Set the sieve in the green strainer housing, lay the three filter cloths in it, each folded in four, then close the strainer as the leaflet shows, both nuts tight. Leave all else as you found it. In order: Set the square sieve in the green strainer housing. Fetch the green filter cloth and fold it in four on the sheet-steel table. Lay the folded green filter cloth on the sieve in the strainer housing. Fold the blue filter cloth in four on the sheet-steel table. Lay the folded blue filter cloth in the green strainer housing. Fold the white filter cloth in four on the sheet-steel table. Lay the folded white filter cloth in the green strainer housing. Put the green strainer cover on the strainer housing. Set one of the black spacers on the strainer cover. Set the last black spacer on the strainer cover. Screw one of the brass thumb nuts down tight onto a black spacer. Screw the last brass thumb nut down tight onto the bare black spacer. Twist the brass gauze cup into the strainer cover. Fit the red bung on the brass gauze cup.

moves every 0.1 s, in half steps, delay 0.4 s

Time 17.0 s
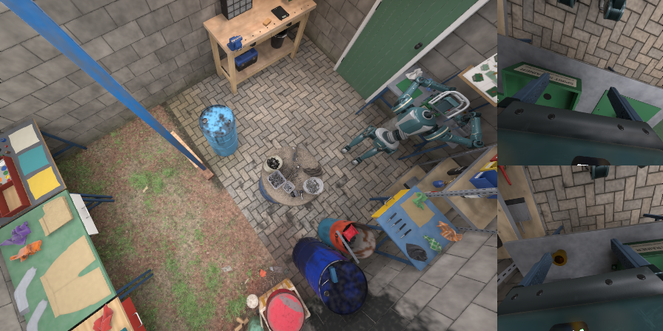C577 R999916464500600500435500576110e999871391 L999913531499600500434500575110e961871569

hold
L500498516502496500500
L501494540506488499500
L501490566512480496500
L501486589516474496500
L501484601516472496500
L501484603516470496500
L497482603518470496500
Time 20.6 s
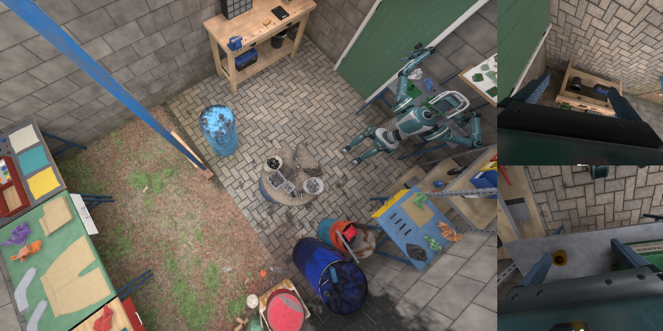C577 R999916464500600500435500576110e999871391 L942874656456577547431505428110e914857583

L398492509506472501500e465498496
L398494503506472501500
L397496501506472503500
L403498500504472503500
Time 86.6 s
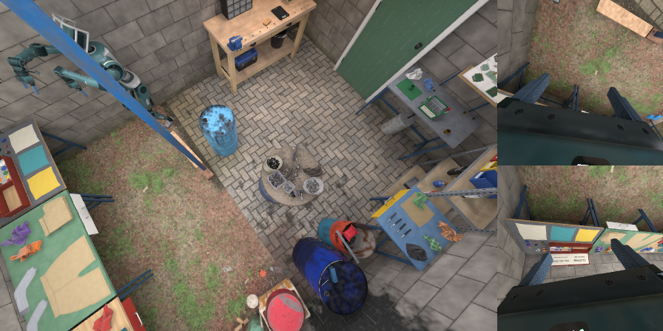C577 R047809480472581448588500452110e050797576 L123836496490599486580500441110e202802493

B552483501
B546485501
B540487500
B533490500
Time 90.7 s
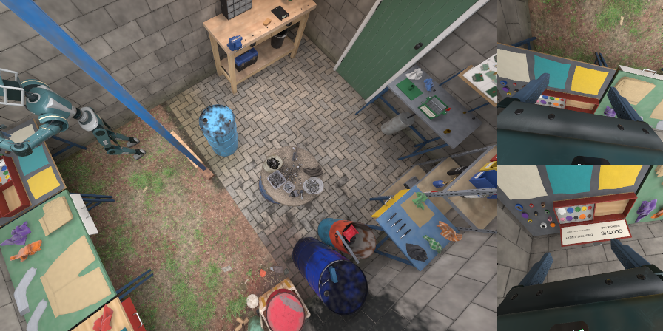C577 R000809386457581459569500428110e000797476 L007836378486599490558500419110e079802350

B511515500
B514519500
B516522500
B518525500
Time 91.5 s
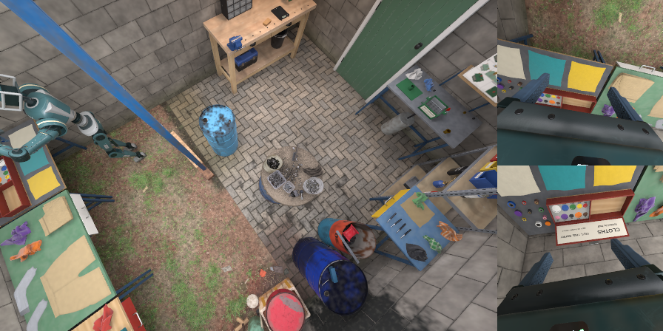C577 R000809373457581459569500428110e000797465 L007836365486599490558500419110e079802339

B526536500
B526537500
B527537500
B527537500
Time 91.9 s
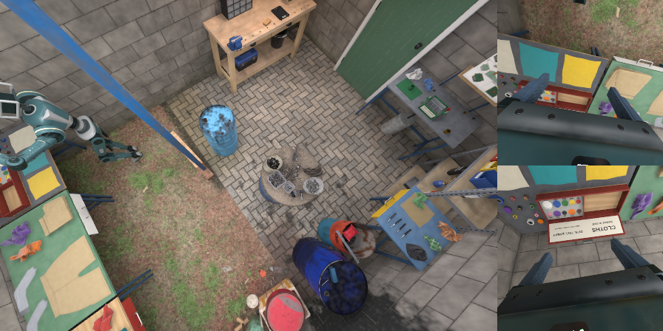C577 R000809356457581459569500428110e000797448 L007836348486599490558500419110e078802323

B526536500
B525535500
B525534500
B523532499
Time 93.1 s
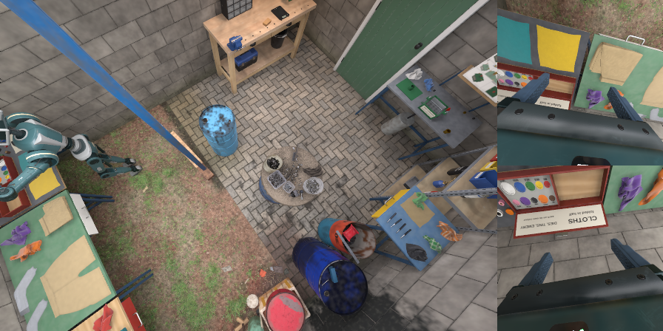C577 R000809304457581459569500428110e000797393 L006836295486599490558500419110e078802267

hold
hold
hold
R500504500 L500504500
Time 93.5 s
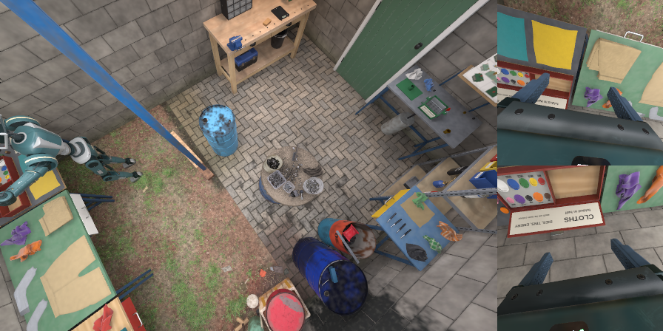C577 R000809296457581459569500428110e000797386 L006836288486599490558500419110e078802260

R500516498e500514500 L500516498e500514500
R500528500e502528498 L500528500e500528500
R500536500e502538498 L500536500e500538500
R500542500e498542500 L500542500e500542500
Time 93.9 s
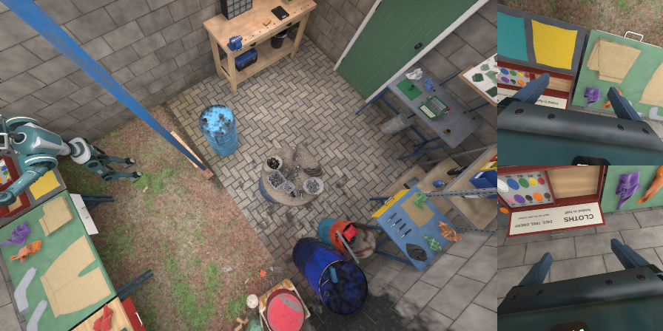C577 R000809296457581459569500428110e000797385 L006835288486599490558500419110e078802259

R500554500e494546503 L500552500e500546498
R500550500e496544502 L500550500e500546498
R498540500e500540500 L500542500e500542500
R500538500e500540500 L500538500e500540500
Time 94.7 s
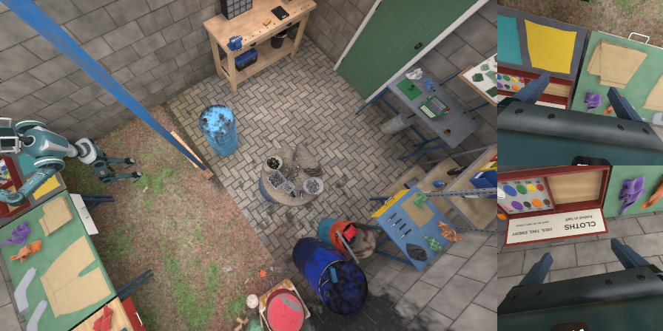C577 R000827296457581459569500428110e000813386 L006853288486599490558500419110e078818259

R500538500e500540500 L500538500e500540500
R500540500e500540500 L500540500e500540500
R500540500e500540500 L500540500e500540500
R500540500e500540500 L500540500e500540500
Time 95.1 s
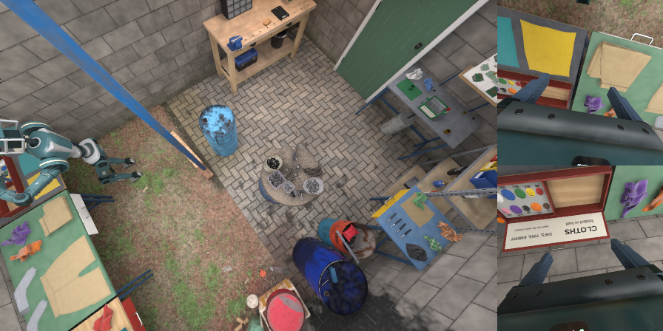C577 R000836296457581459569500428110e000822386 L006862288486599490558500419110e078827259

R500540500e500540500 L500540500e500540500
R500540500e500540500 L500540500e500540500
R500536500e502538500 L500536500e500538500
R500526500e506534497 L500528500e498534502
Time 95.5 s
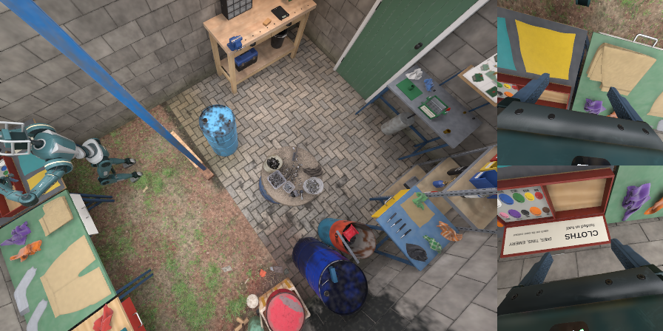C577 R000845296457581459569500428110e000831386 L006871288486599490558500419110e078835259

R500516500e506522497 L500516500e498522502
Re504508499
hold
hold
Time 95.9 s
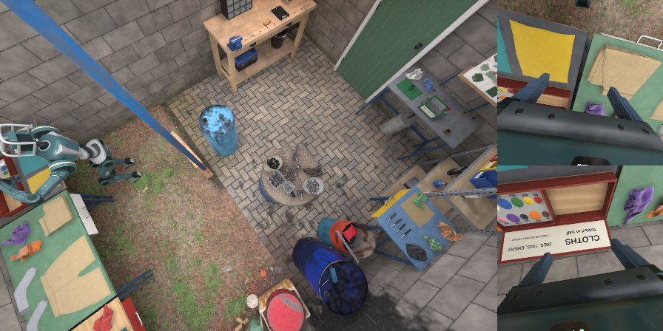C577 R000853296457581459569500428110e000839386 L006879288486599490558500419110e078844259

hold
hold
R499510506501508496460 L492508499500506498460
R500520512503516492460 L483514496500514498460
R498530518502522486460 L475520493501522496460
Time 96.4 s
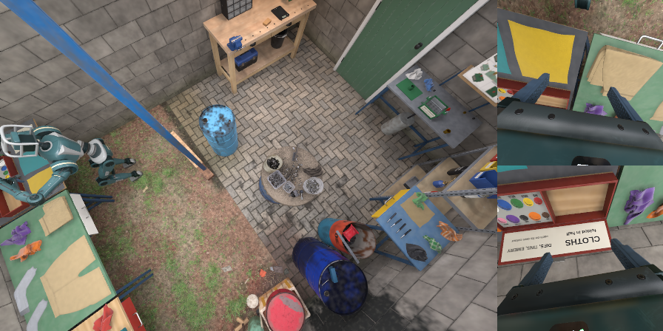C577 R000854296457581459569500428110e000842385 L006880288486599490558500419110e078847259

R499538522504526483460 L468522490501528496460
R497540525504528481460 L464524490499530496460
R499538524504530481460 L466524490499528496460
R501538526504530481464 L466524490501528494466
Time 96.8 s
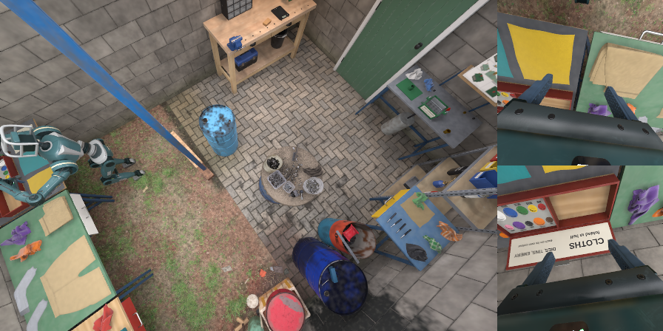C577 R000857297458583464563498422096e000842385 L004882287487599491552499415094e076848259

R501540524504530481500 L466524490501530494500
R499540524504530481500 L467526492499530496500
R501538524504528483500 L469526492499528496500e474506503
R501538524504528483500 L468524490499528496500
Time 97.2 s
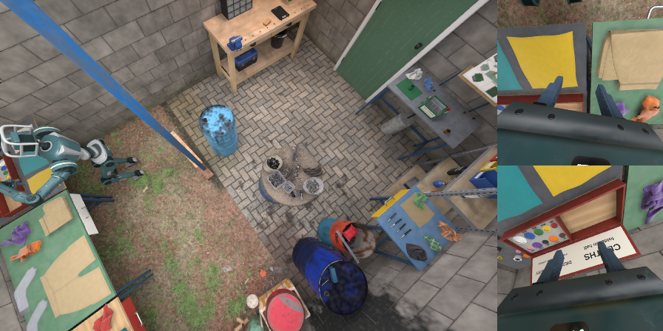C577 R000865303463589475543493410060e000845385 L000888285489599494532498405058e070851258

R501538524504530481500 L466524490501530496500
R501538522504530481500 L466524490501530496500
R501538522506528481500 L466524490499528496500
R501536522504528481500 L466524490499528496500
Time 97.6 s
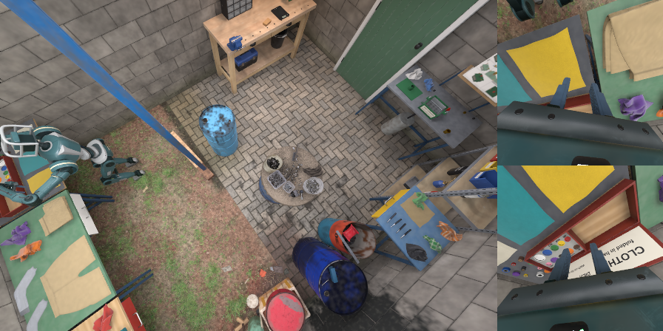C577 R000874308471594485521491403037e000848386 L000893282492600497509498400038e064853259

R501536524504530481500 L468524490499528494500
R501536522504530481500 L468524490499528494500
R503538520504530481500 L466526490499530496500
R500544516504530485500 L466530490502530498500
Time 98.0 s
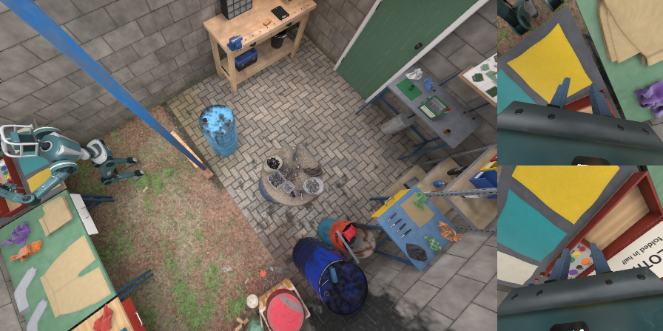C577 R000883313482598494497493400037e000852387 L000899280495600499487498401038e057856259

R497550510502530488500 L467532492502528498500
R494558501501532492500 L467536492500528498500e469512512
R491566495499534496500 L465542492498530500500
R489570491500536500500 L465546492500530500500
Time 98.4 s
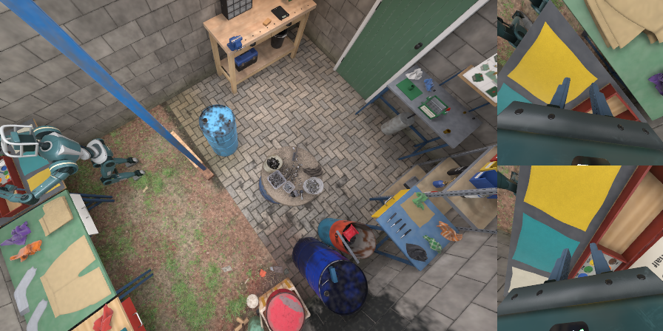C577 R000891318495600499473498404037e000857389 L000905278499600500464500407038e049860261

R489572489500536500500 L467548492500530500500
R491572489500534500500 L465546492500530502500
R489570489500534500500 L465544494500528502500
R489564489500532500500 L469542496500526500500
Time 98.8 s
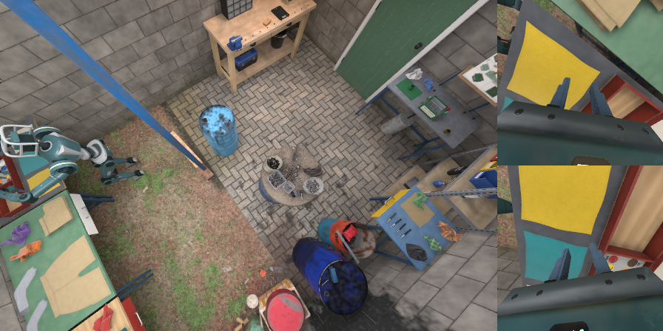C577 R000905318500600500449500414037e000863390 L000913276500600500444500417038e042863264

R491558491498526500500 L473538493498524500500
R493544493498520500500 L479528495498518500500
R496530497500516500500 L484520498500512500500
R500516498 L492510499500506502500
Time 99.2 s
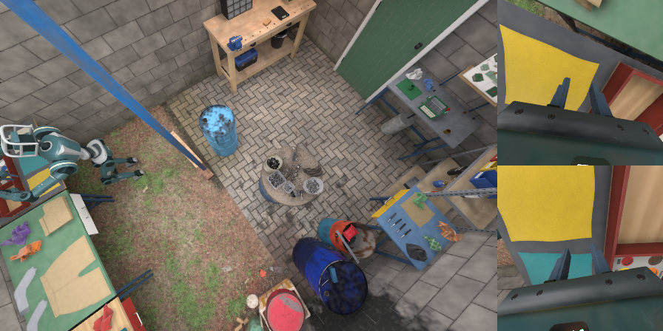C577 R000921316500600501428501430037e000871388 L000924274500600501427501432038e035870266

hold
L502498498500500500500
L500500500
hold
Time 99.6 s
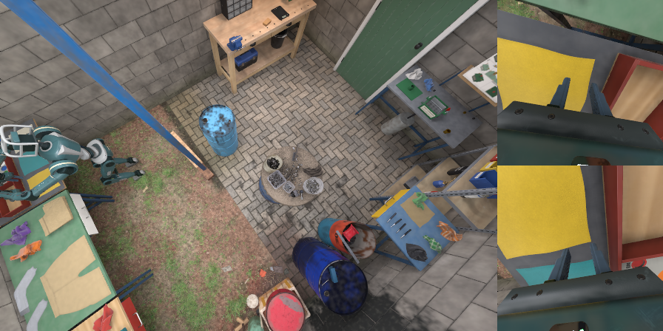C577 R000929315500600500419500442037e000876387 L000930273501600500419501441038e030874269

hold
hold
R500522498 L501520496
R502544498 L505542489e501512496
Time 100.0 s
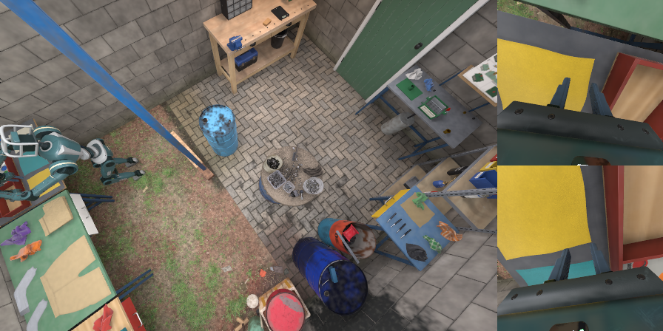C577 R000930315500600500419500442037e000876387 L000930273500600500419500442038e030874269

R501552496 L504552487
R502550498 L503550492
R502550498 L501552496
R500550500 L502548498
R498530500 L500530500
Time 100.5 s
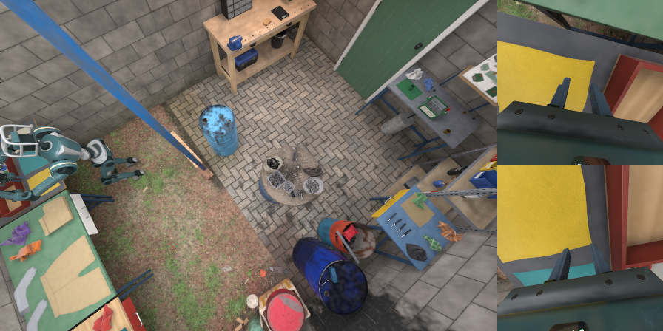C577 R000934314500600500419500442037e000879387 L000934272500600500419500442038e031876269

R500508500
L500500500
hold
hold
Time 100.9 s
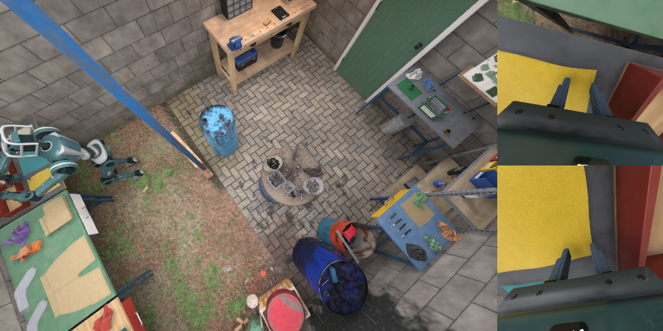C577 R000944314500600500419500442037e000884386 L000944271500600500419500442038e031881268

hold
hold
R498500498
hold
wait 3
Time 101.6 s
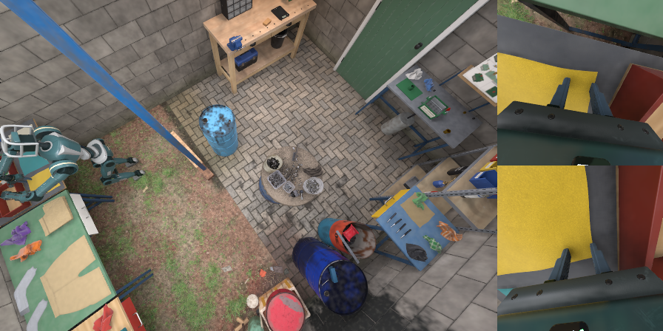C577 R000947314500600500419500442037e000885386 L000947271500600500419500442038e031882268

R500504500 L500504500
R500506500 L500506500
R500508500 L500508500
R500508500 L500506500
R500508500 L500506500
R500506500 L500506500
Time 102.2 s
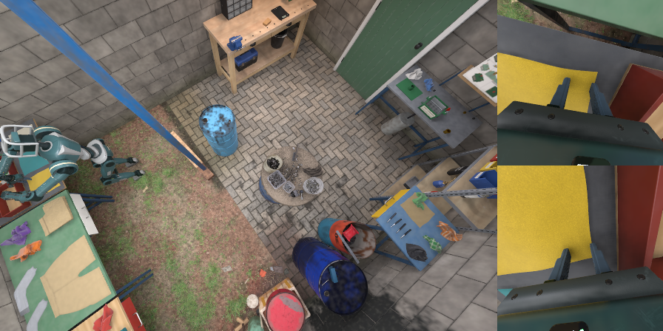C577 R000947314500600500419500442037e000885386 L000947271500600500419500442038e031882268

R500506500 L500508500
R500506500 L500508500
R500508500 L500508500
hold
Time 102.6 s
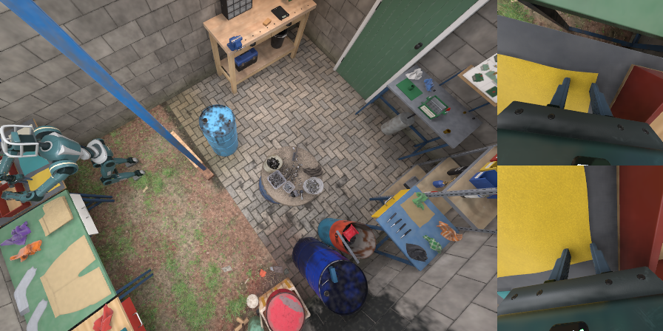C577 R000949314500600500419500442037e000886385 L000948271500600500419500442038e031883269

hold
R500510500500500500497 L500508500500500500497
R500508500
R500508500500500500497
L498508500500500500497
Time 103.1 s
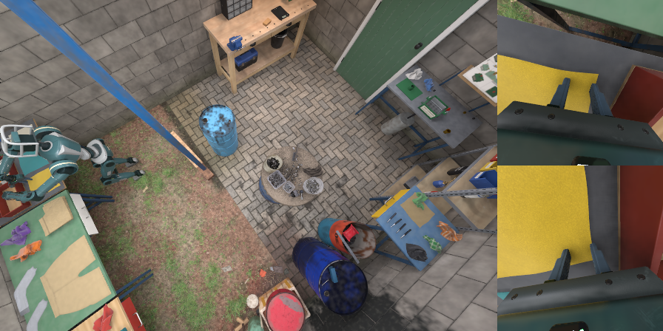C577 R000949314500600500419500442037e000886385 L000949271500600500419500442038e031883269

R500508500500500500497
L498508500500500502497
R498508498500500500497
L498508498500500500497
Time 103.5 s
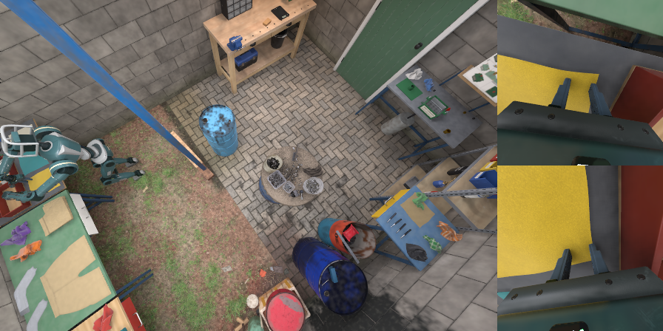C577 R000949314500600500419500442033e000886385 L000949271500600500419500442035e031883269

R500508500500500500497
R500508500 L498508498500500502497
R498508500500500500497
L498508498500500500497
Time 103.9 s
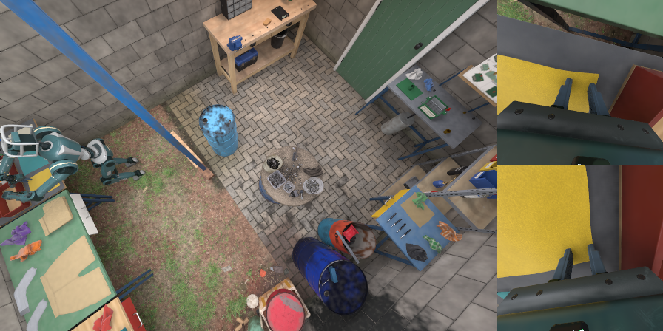C577 R000949314500600501419500442028e000886385 L000949271500600500419500442030e031883268

R498508500500500500497
L498508498500500500497
R498508498500500500497
L498508498500500502497
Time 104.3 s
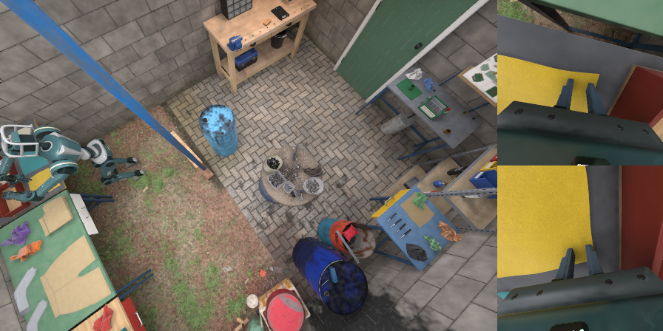C577 R000949314500600501419500442022e000886385 L000949271500600500419500442025e031883268

R498508500500500500497
L498508498500500500497
R498508500500500500497
L498508498500500500497
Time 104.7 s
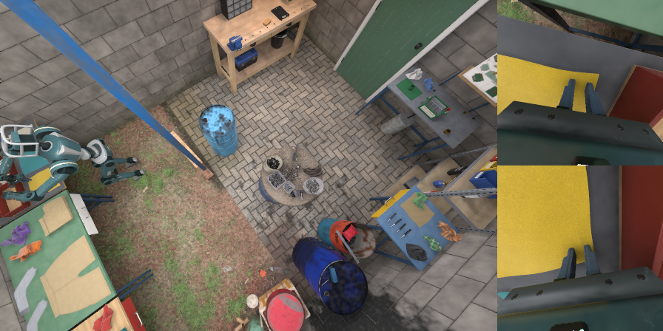C577 R000949314500600500419500442017e000886385 L000949271500600500419500442020e030883269

R498508498500502500497
L498506498500500502497
R500508500500500500497
R500508500 L498506498500500500497
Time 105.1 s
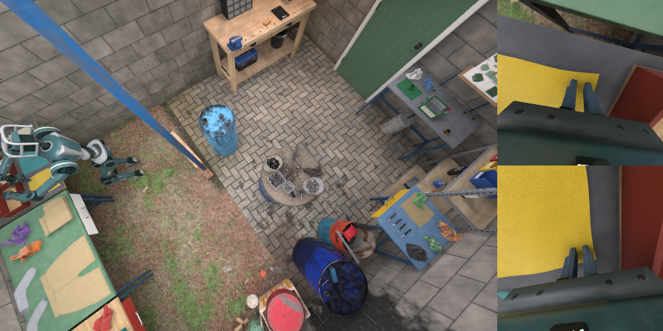C577 R000949314500600500419500442011e000886385 L000949271500600500419500442014e031883269

hold
L498508498500500500497
hold
hold
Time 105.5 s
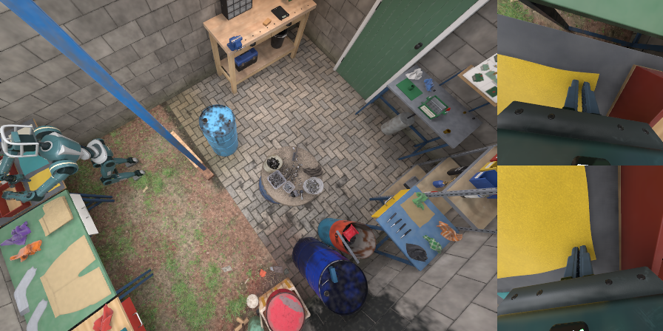C577 R000949314500600501419500442000e000886385 L000949271500600500419500442009e031883268

hold
hold
hold
hold
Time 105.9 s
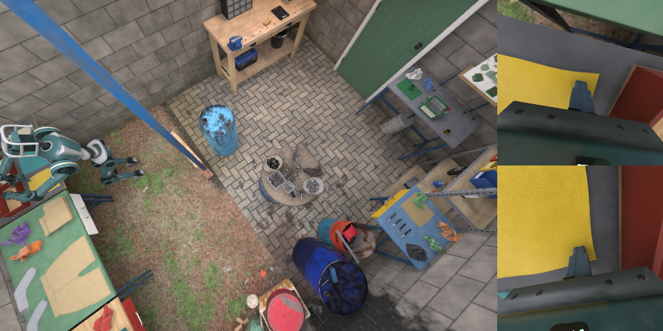C577 R000949314500600500419500442000e000886385 L000949271500600500419500441000e030883269

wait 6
R506500499 L506500499
R514492500498500500500 L512492498
R522482501 L516482500500502502500
R518478502 L514478502
R512488500 L508488501
hold
L500500500
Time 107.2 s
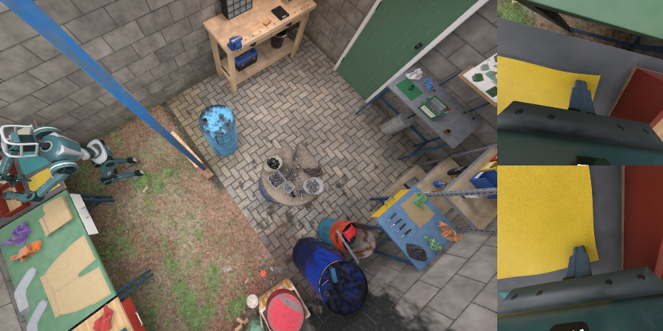C577 R000948314500600500419500442000e000886386 L000948271500600500419500442000e032883267

hold
R500500500500500500540 L500500500500500500540
R502502500500500500540 L502502500500500500540
R504502499500500500540 L504502501500500500540
R506504499500500500540 L506504501500500500540
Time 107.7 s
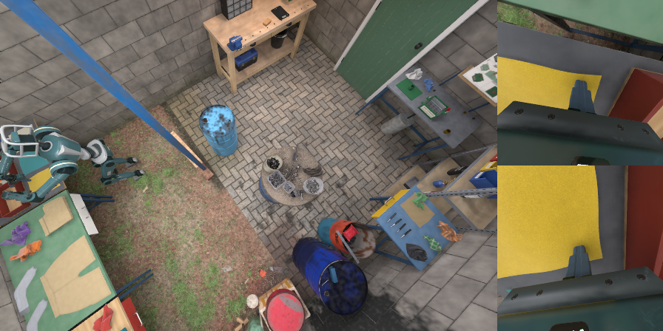C577 R000946314500600500419500442000e000884388 L000946271500600500418500442000e034881266

R506504499500500500540 L508506501500500500540
R508504499500500500540 L508506501500498500540
R508506499500500500538 L508504501500500500537
R506506499 L508506501
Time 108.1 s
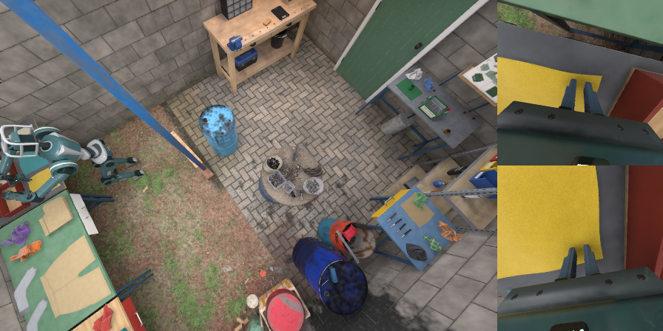C577 R000946314500600500419500442019e000884388 L000946271499600500418500442020e035881265

R506506499 L508506501
R506508499 L506506501
R504508501 L502508500
R500506500 L500508500
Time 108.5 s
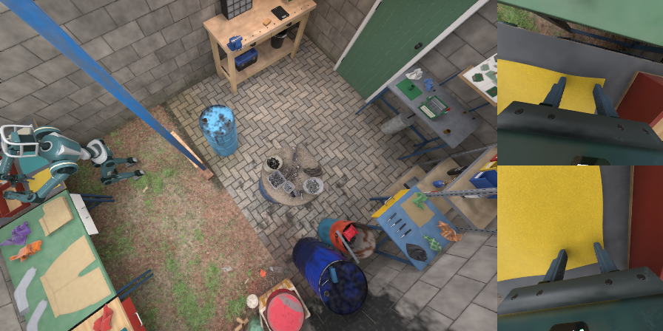C577 R000947314500600500419500442055e000885388 L000947272499600500419499442056e036882264

R498504500
hold
L500500500
hold
